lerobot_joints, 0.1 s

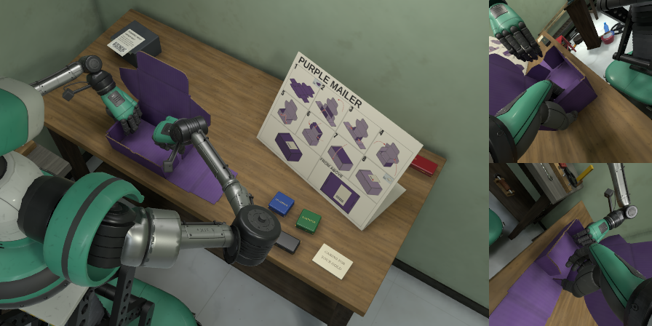R joints 49 51 -69 109 70 -49 -41, 433 -85 901, 27 -5 -96, 6 100 -3, 26, tips 15 27 124, 21 68 126, 4 68 125, -12 69 122, -27 70 110. L joints 42 24 -44 63 80 -82 -89, 476 117 826, 0 -1 -100, 30 95 0, 5, tips 16 -38 123, 20 -59 126, 4 -58 125, -12 -55 122, -27 -56 109. Torso joints 347. Base. Camera -241 -602 2103, 50 22 -84, 41 -91 0
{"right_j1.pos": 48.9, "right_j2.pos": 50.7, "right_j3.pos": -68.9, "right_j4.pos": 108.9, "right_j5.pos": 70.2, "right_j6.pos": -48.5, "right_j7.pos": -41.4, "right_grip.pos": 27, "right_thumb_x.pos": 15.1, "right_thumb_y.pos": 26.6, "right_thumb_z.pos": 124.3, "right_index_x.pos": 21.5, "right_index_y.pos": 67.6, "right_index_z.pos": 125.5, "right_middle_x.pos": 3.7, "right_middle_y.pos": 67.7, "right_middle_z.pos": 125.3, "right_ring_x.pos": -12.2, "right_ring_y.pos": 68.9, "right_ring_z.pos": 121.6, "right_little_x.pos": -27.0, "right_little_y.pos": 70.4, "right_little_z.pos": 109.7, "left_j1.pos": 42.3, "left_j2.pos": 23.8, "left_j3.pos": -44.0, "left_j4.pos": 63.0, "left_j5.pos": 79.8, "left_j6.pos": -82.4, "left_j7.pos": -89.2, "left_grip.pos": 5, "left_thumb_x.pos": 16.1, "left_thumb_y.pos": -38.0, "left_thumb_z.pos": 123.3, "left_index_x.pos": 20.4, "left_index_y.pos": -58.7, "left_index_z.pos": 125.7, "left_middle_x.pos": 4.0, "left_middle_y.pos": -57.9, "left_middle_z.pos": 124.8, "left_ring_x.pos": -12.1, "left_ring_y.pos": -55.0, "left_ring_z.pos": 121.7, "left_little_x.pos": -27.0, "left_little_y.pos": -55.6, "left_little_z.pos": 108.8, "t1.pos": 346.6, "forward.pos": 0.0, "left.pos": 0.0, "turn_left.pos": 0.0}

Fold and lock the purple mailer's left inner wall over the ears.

{"right_j1.pos": 48.1, "right_j2.pos": 50.9, "right_j3.pos": -70.0, "right_j4.pos": 110.7, "right_j5.pos": 60.0, "right_j6.pos": -45.1, "right_j7.pos": -40.9, "right_grip.pos": 28, "right_thumb_x.pos": 14.9, "right_thumb_y.pos": 26.3, "right_thumb_z.pos": 124.5, "right_index_x.pos": 21.5, "right_index_y.pos": 68.0, "right_index_z.pos": 125.6, "right_middle_x.pos": 3.7, "right_middle_y.pos": 67.7, "right_middle_z.pos": 125.0, "right_ring_x.pos": -12.2, "right_ring_y.pos": 69.3, "right_ring_z.pos": 121.6, "right_little_x.pos": -27.0, "right_little_y.pos": 70.7, "right_little_z.pos": 109.7, "left_j1.pos": 42.4, "left_j2.pos": 23.6, "left_j3.pos": -44.0, "left_j4.pos": 62.6, "left_j5.pos": 79.7, "left_j6.pos": -82.3, "left_j7.pos": -89.4, "left_grip.pos": 0, "left_thumb_x.pos": 16.5, "left_thumb_y.pos": -46.1, "left_thumb_z.pos": 120.4, "left_index_x.pos": 20.7, "left_index_y.pos": -52.3, "left_index_z.pos": 123.5, "left_middle_x.pos": 4.0, "left_middle_y.pos": -57.4, "left_middle_z.pos": 124.5, "left_ring_x.pos": -12.7, "left_ring_y.pos": -53.6, "left_ring_z.pos": 120.7, "left_little_x.pos": -27.1, "left_little_y.pos": -56.1, "left_little_z.pos": 108.8, "t1.pos": 346.4, "forward.pos": 0.0, "left.pos": 0.0, "turn_left.pos": 0.0}
